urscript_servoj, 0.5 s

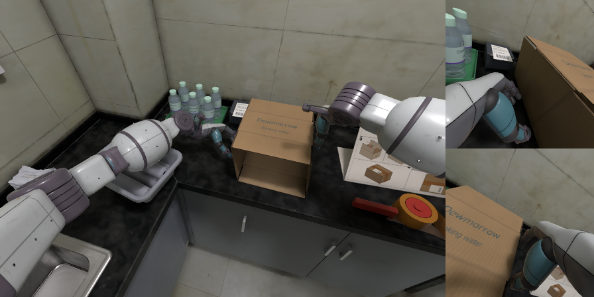R joints 81 54 -74 106 39 -75 72, 753 -275 180, 1 0 -100, 96 -29 1, 71, tips 21 13 154, 30 107 154, 6 103 154. L joints 66 29 -60 65 101 -46 13, 800 26 47, -36 -71 -61, -93 30 19, 72, tips 21 -13 153, 30 -107 154, 6 -103 155. Torso joints 526. Base. Head 6 46. Camera 160 7 702, 69 7 -72, 10 -100 0
servoj([1.4180, 0.9397, -1.3000, 1.8443, 0.6879, -1.3134, 1.2580]) # right
rq_move(103) # right
set_thumb([0.021, 0.013, 0.154]) # right
set_index([0.030, 0.107, 0.154]) # right
set_middle([0.006, 0.103, 0.154]) # right
servoj([1.1473, 0.5117, -1.0541, 1.1430, 1.7616, -0.8114, 0.2223]) # left
rq_move(102) # left
set_thumb([0.021, -0.013, 0.153]) # left
set_index([0.030, -0.107, 0.154]) # left
set_middle([0.006, -0.103, 0.155]) # left
set_torso([0.526])
set_base([0.000, 0.000, 0.0000])
set_head([0.0986, 0.7990])

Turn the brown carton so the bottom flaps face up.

servoj([1.4021, 1.0701, -1.2849, 1.8511, 0.7422, -1.2198, 1.1791]) # right
rq_move(104) # right
set_index([0.030, 0.103, 0.154]) # right
servoj([1.1910, 0.6120, -1.1281, 1.3474, 1.5576, -0.6577, 0.4379]) # left
rq_move(104) # left
set_index([0.029, -0.104, 0.155]) # left
set_middle([0.006, -0.104, 0.155]) # left
set_base([0.000, 0.000, 0.0002])
